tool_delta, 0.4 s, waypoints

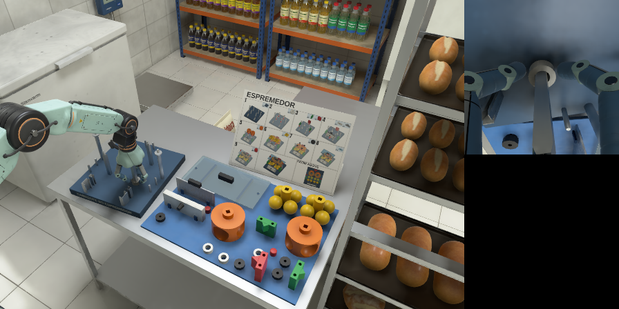R -346 965 972, -1 100 3, 90 -1 43, 39, tips 0 -28 146, 24 14 146, -23 13 146. Base. Camera 1022, 0 66 75, 100 -1 0

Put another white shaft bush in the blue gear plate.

R500500476500500500507t500495500i504503500m496503500
